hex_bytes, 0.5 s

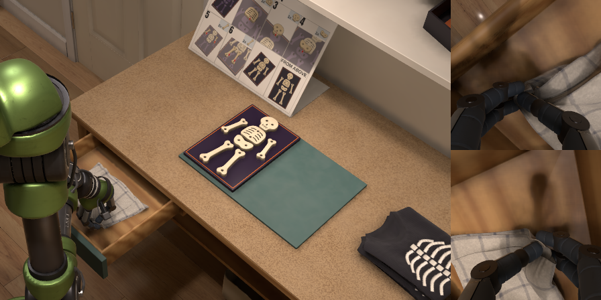R -213 1519 1132, 7 100 7, -85 10 -52, 0, tips 0 10 138, 12 20 145, -12 23 145. L -338 1522 1235, 7 99 7, 99 -8 7, 0, tips 0 -1 140, 12 -10 146, -12 -13 144. Base. Camera 2248, 5 73 68, 100 -7 0

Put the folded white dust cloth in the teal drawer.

7FF7BD806800800800D288005BA8D380091C8678008D084E829823820800800800D43800A018C180063F8938006D9864800800800
